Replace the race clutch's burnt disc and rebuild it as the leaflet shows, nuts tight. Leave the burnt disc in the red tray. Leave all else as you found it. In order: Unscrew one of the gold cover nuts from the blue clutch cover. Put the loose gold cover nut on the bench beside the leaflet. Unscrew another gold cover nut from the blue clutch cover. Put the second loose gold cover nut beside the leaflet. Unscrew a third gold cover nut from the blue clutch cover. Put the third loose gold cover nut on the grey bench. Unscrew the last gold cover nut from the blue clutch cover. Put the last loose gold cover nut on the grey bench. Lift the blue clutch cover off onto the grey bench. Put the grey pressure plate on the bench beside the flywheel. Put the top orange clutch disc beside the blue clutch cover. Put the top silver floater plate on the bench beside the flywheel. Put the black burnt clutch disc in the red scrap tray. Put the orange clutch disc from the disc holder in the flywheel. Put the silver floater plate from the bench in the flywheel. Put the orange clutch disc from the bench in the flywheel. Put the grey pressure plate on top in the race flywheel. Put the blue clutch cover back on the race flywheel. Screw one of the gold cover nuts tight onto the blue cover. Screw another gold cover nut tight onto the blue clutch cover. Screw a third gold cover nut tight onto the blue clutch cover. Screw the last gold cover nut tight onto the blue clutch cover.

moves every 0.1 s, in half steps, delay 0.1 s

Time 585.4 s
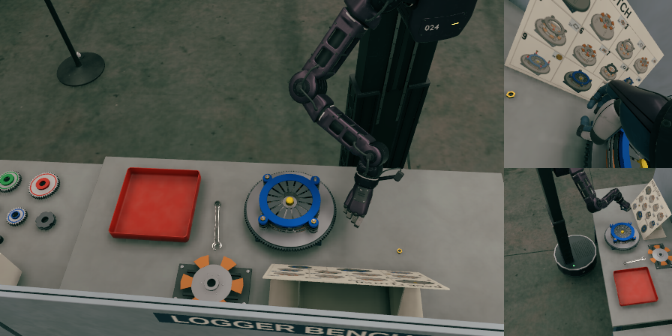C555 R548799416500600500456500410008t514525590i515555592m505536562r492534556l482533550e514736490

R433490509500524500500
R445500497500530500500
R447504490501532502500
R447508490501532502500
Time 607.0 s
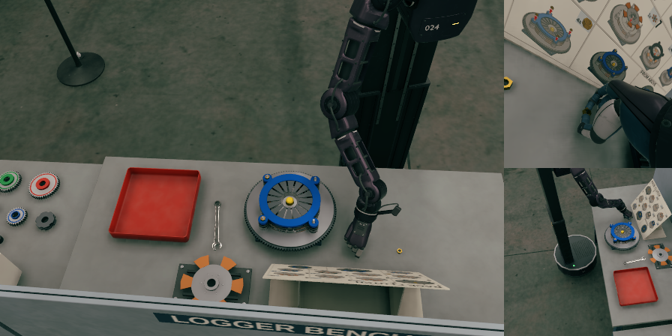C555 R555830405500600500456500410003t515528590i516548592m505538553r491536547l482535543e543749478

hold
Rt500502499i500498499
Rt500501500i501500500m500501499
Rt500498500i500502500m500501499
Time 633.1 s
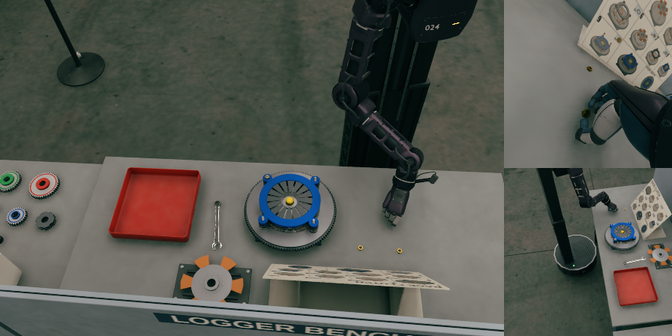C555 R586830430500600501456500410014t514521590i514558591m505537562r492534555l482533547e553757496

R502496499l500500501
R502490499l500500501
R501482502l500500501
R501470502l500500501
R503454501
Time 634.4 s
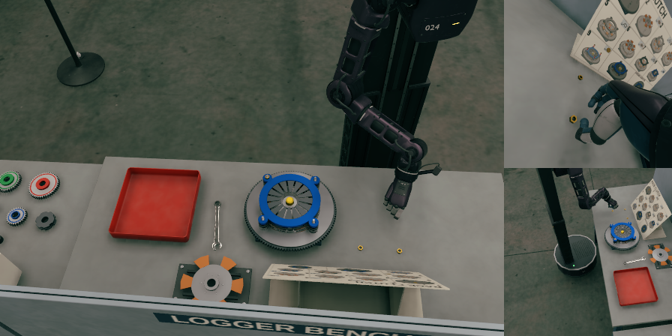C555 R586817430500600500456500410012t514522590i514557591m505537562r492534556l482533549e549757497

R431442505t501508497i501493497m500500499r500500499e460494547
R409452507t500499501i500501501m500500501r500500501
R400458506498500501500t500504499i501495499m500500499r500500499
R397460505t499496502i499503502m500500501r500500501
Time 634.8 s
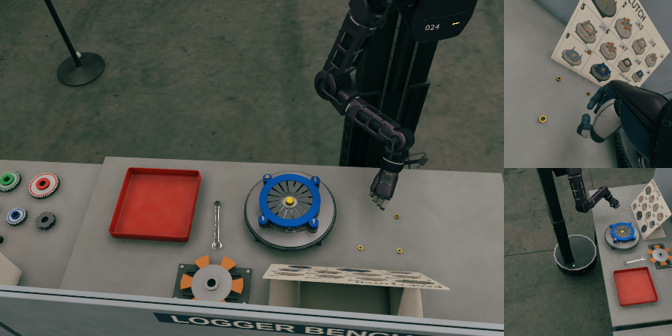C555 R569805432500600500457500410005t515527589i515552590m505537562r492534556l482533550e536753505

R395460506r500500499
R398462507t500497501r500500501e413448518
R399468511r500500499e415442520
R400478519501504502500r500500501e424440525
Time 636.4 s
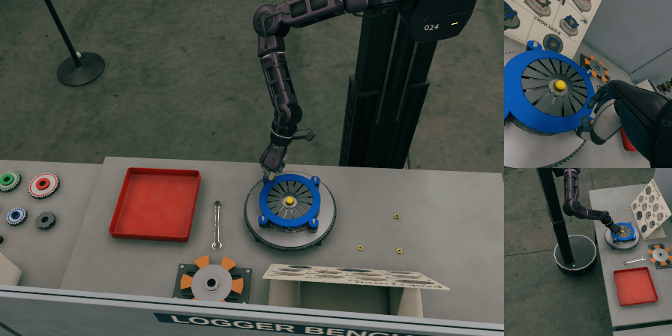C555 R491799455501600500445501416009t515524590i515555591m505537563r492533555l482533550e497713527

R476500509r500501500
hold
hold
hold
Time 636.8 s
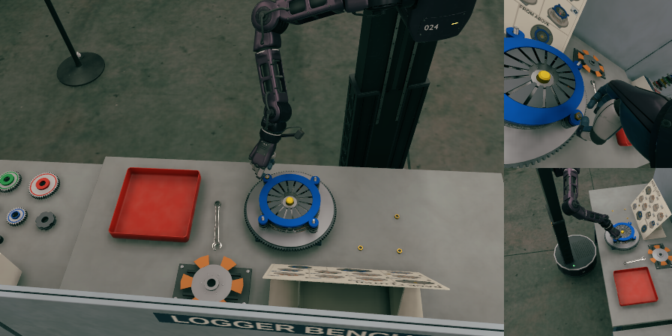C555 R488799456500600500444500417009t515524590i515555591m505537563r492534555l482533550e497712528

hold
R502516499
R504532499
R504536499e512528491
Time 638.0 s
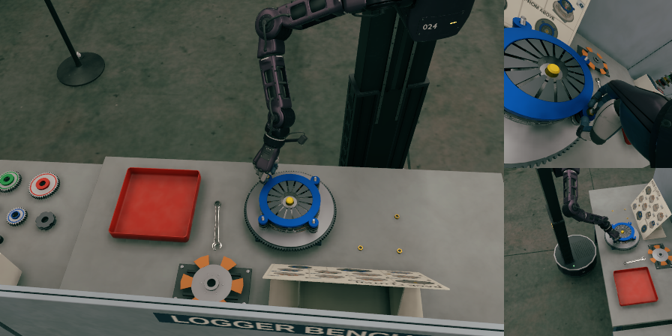C555 R490806454500600500444500417009t515524590i515555591m505537563r492534556l482533550e500719525

R457498510i500498500
R476500539i500499500
R501500549i500501500
R529500525t492503499i500501500
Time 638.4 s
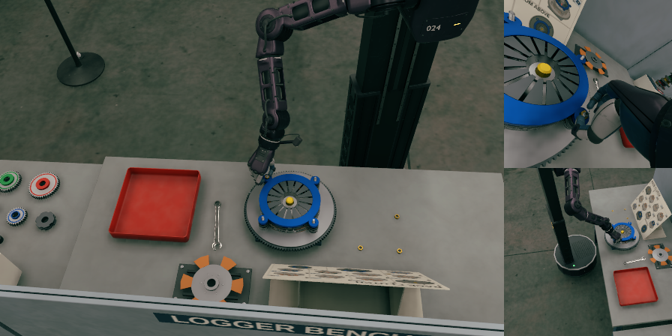C555 R486806458500600501444501417009t516523591i515553591m505537563r492534556l482533550e499716527

R544498487
R529500459t499500500
R505500451t501500500
R472500478i500497500
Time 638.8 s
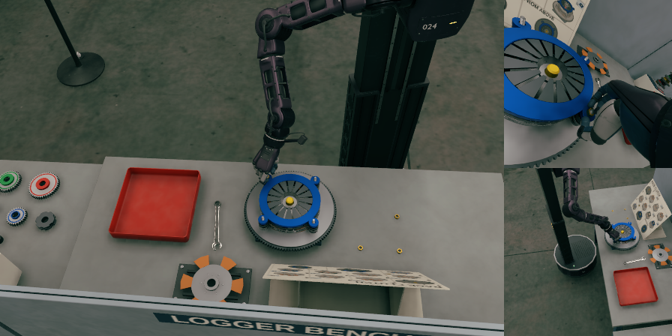C555 R490806454500600500444500417009t514524590i515555591m505537563r492534556l482533550e500719525

R457498512
R475500542
R500500549
R527502526t494502499
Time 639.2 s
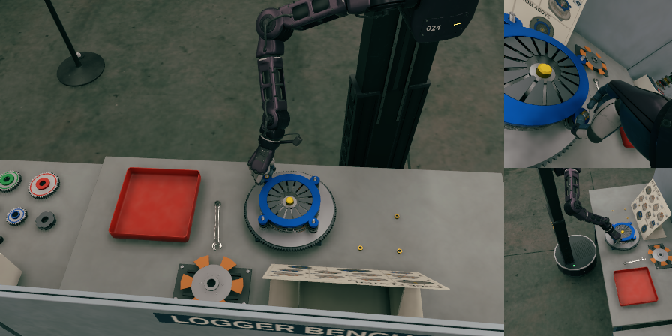C555 R486805457500600501444501417010t518523591i515554592m505537563r492534556l482533550e499717525

R544500487t497501500i500501500e509516501
R529500459t499500500e499512470
R508500448i500497499e492504458
R474500476e489490472
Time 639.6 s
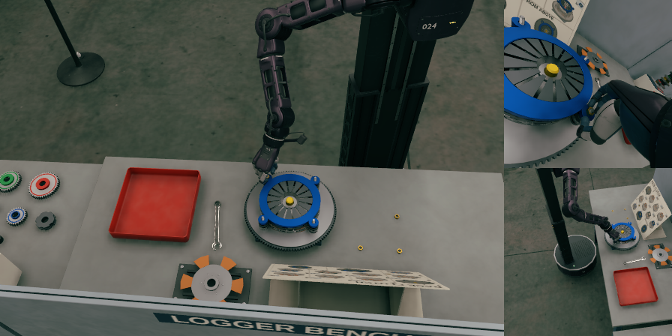C555 R490806454500600500444500417009t514524591i514555591m505537563r492534556l482533550e500719525

R457498512i500498500e488480496
R476500543i500499500e497484525
R503500546t496503499e506496538
R532500518t496503499i500501500e512508525
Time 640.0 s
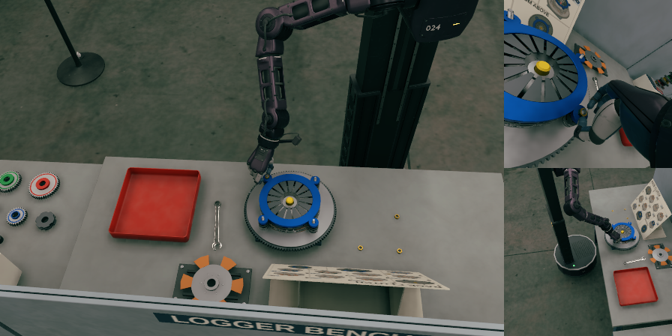C555 R486805457500600500444500417010t516523591i515554591m505537563r492534556l482533550e499716526

R546498485t499501499e510516503
R529498459e501514474
R505500451t501500500i501496499e493506460
R470500477e489490472
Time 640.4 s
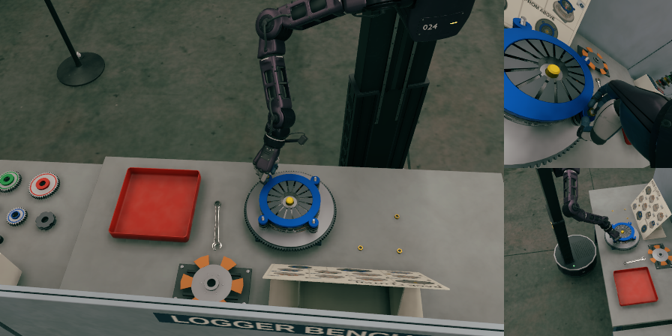C555 R490806455500600500444500417009t514524590i514556592m505537563r492534556l482533550e500719527

R456498513i500499500e490480495
R475500542e497484525
R503500546t496504499e506494538
R535502519t496503499e510508526
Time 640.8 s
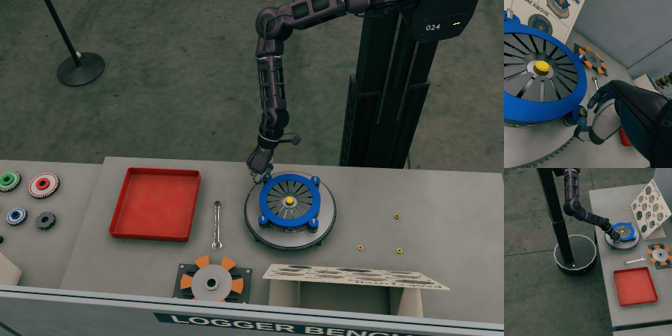C555 R486805457500600500444500417010t516523591i515555592m505537563r492534556l482533550e499716526

R548498486t499501500
R529498459
R503500452
R468500478i501497499
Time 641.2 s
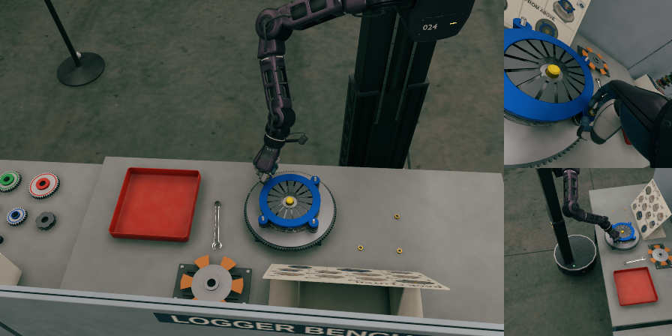C555 R490806454500600500444500417009t514525591i514555592m505537563r492534556l482533550e500719525

R456498513i500499500
R475500542
R503500546
R533502519
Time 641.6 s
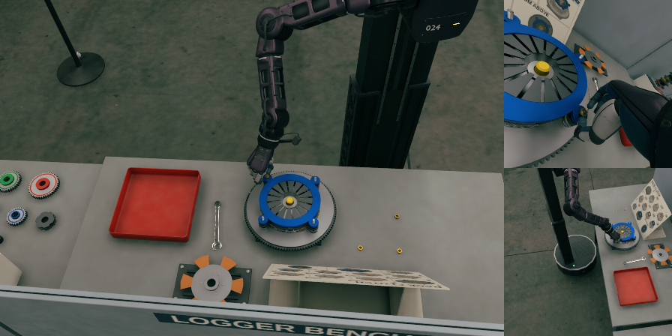C555 R486805457500600500444500417010t516523591i515554592m505537563r492534556l482533550e499717526

R546500487
R529498459
R505500451
R472500477
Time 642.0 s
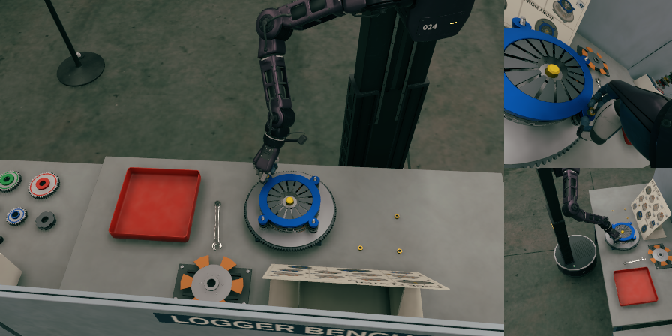C555 R490805454500600500444500417009t514524591i514555592m505537563r492534556l482533550e500719526

R457498512
R477498541e495480521
R501500547e505490535
R531502520t496503498e509506524
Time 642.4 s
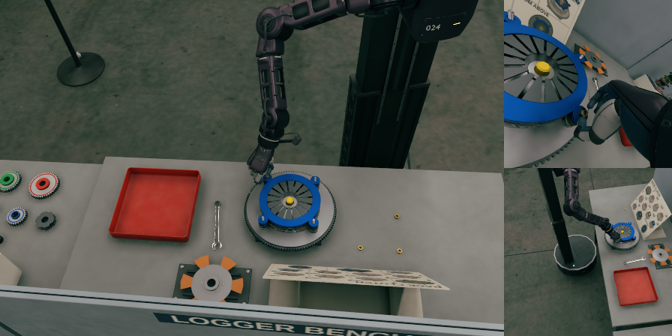C555 R486805458500600500444500417009t515524591i515554592m505537563r492534556l482533550e500717528

R546500487t499501499e510518503
R529498459e501514474
R505500451t501500500e493506460
R470500477e489490472
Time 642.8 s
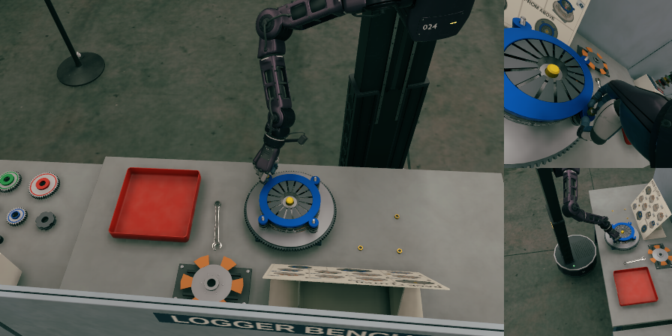C555 R490805454500600500444500417009t514525590i514555592m505537563r492534556l482533550e500719526

R457498512e490482495
R477498541e499486524
R503500546t496504499e506494538
R533500519e510508526
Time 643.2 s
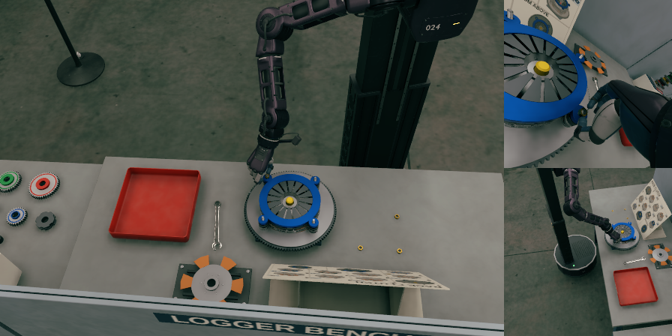C555 R486805457500600500444500417010t516523591i515554592m505537563r492534556l482533550e499717526

R546500485t499501500e509516501
R528498457e501514474
R505500451e493506460
R471498479e487490473
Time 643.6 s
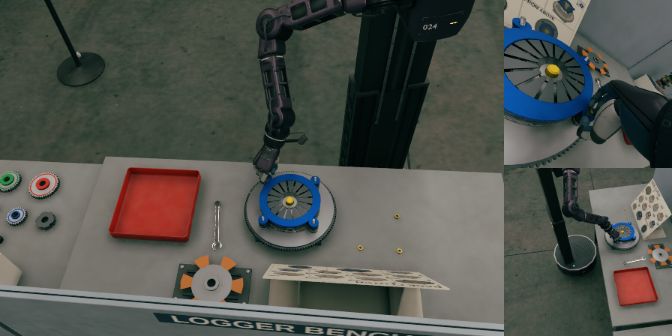C555 R490805455500600500444500417009t514525591i514555592m505537563r492534556l482533550e501719528

R457498512e490480495
R475500542e499484524
R502500544e508496538
R533502519t497503498e510508526
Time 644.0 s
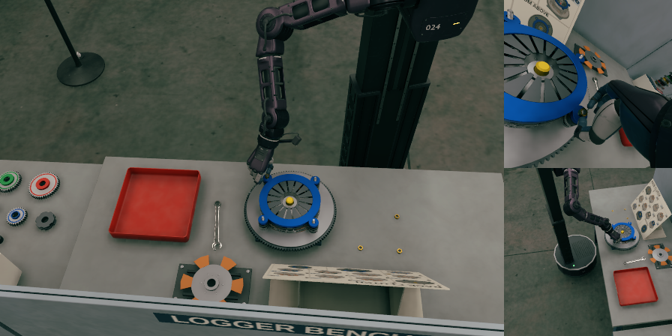C555 R486805458500600500444500417009t515524591i515554592m505537563r492534556l482533550e500717528

R549498488
R541498478
hold
R514500497t501500500i501495498
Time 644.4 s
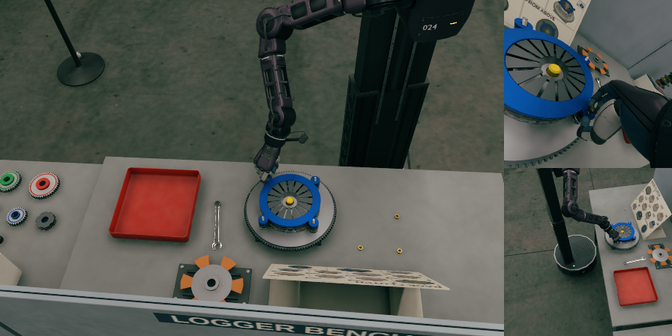C555 R492805457500600500444500417010t514524590i514557592m505537563r492534556l482533550e501719529

hold
Ri500499500
Ri500501501
hold
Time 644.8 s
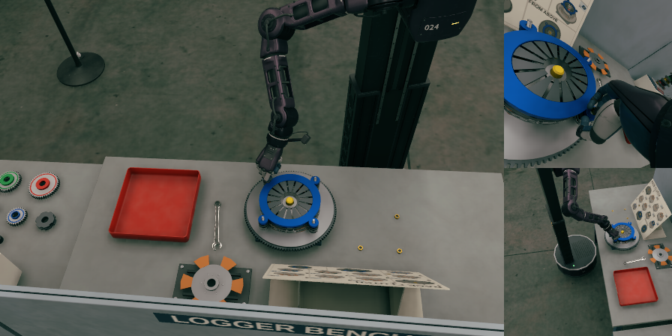C555 R492805457500600500444500417008t515525590i515554591m505537563r492534556l482533550e501719529

R501500497
hold
hold
hold
R488500479
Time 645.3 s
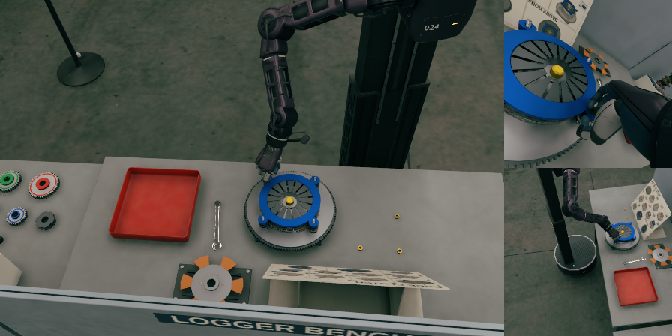C555 R492805457500600500444500417009t515525590i515555592m505537563r492534556l482533550e501719529

R474500465
R460498479
R457498512
R479498540t498500500
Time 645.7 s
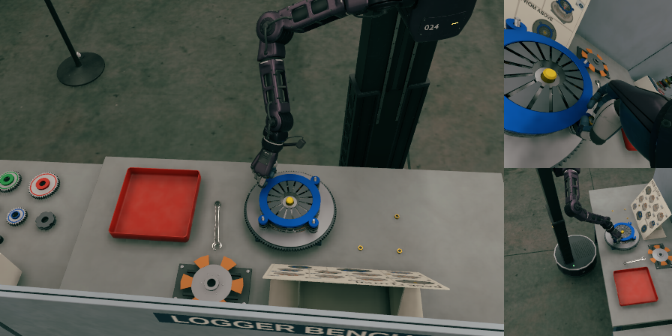C555 R487805453501600500444500417010t519523591i515555592m505537563r492534556l482533550e499718524

R503500548t495502500
R528502523t494503499
R543502488t497501500
R527500460t498500500
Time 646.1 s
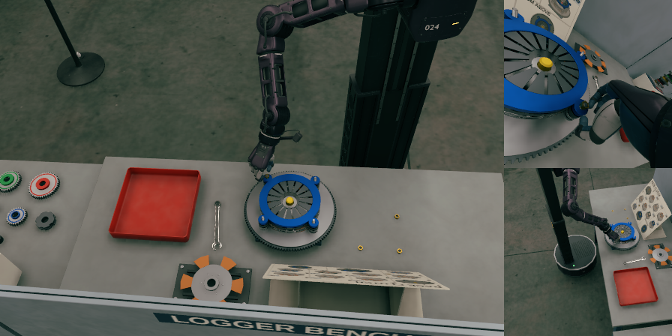C555 R488805459500600500444500417010t516524591i514556592m505537563r492534556l482533550e501719529

R505500451t499500500
R472498478i500498500
R457498512i500499500
R475500540e495480521
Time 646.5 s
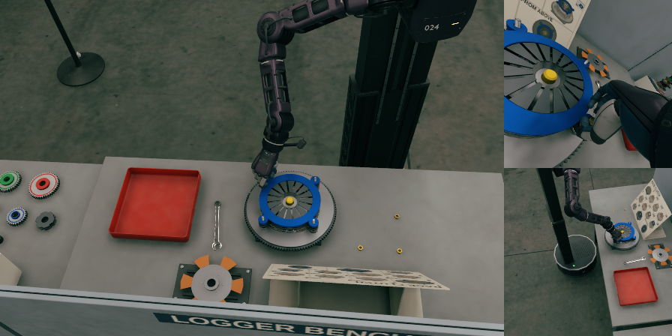C555 R488805452500600500444500417010t515523591i515555592m505537563r492534556l482533550e500719525

R501500547e505490535
R529500521t494505498e509506524
R546500487t499501499e510516503
R527498460
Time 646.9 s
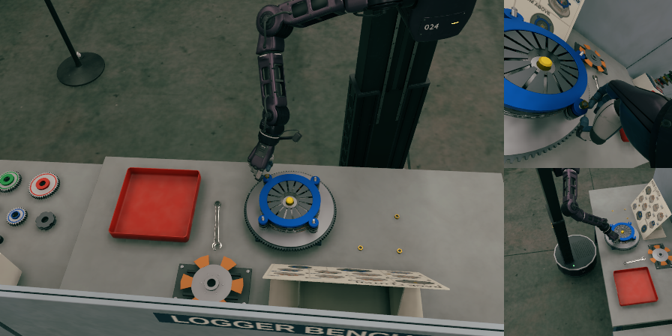C555 R488805459500600500444500417009t514525591i514555592m505537563r492534556l482533550e501718529

R503500452
R470498477i500498499
R457500512
R475500542
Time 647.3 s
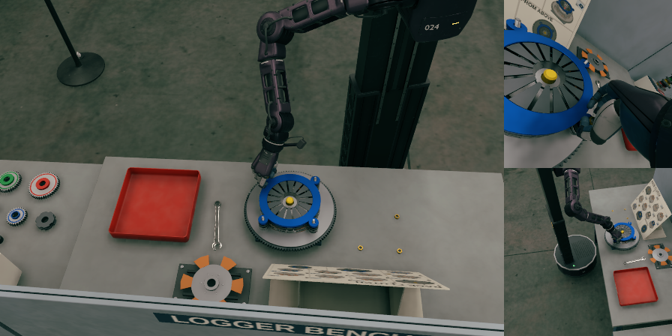C555 R488805452500600500444501417010t515523591i515554592m505537563r492534556l482533550e500719524

R501500547
R529500521t494504498i500501500
R544500487t499501500
R527498460
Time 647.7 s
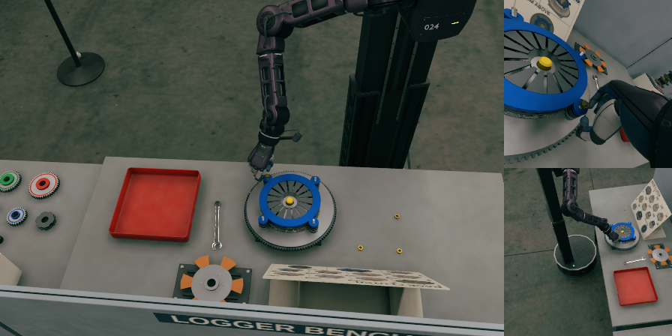C555 R488806459500600500444500417009t514524590i514556592m505537563r492534556l482533550e501719529

R500498455i501497499
R468498478i500498500
R456498513
R477500541
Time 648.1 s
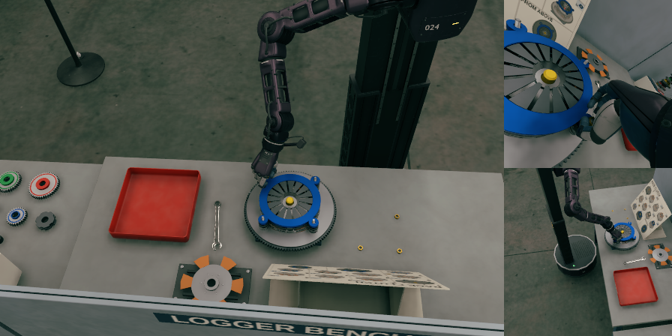C555 R487805452501600500444500417011t517523591i515555591m505537563r492534556l482533550e500718525

R503500548e504492537
R535502519t496504498e509506524
R546500485t499501499e509516501
R527498458e501514474
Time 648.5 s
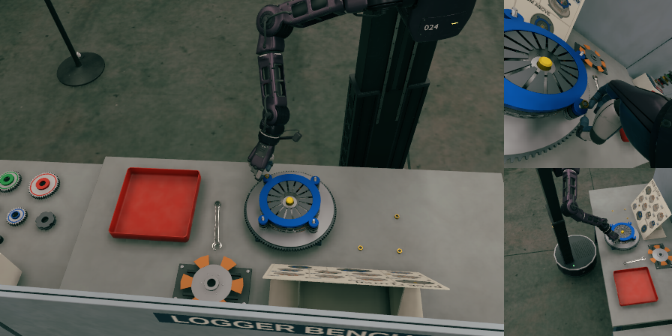C555 R488805459500600500444500417009t514524590i514556592m505537563r492534556l482533550e501719529

R500500455e493504460
R467498481e487488471
R456498513e490482495
R476500539e497484525
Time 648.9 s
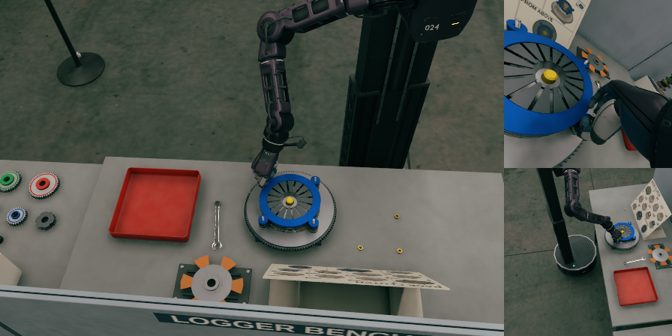C555 R488805452500600500444500417009t515524590i515555592m505537563r492534556l482533550e500719525

R503500546e506494538
R532500518t497503499e512510525
R546498485e510516503
R527498460e501514474
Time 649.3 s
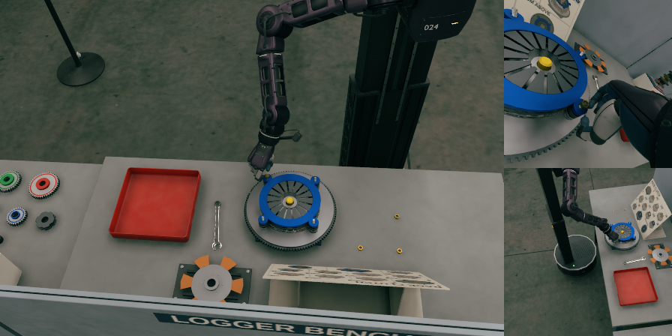C555 R488805459500600500444500417009t514524590i514556592m505537563r492534556l482533550e501719530

R500500455t501500500e493504460
R467498481e487488473
R456498513e487480494
R477500541t499500500e497484525
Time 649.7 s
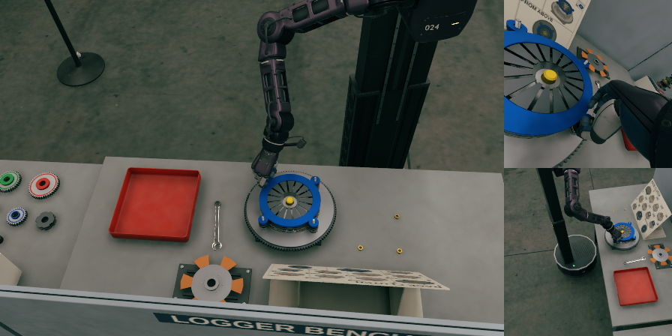C555 R487805453501600500444500417010t518523591i515555592m505537563r492534556l482533550e499718525

R503500546e508496538
R533500519t496503499e513510527
R546500485t499501500e511518502
R527500460e501514474
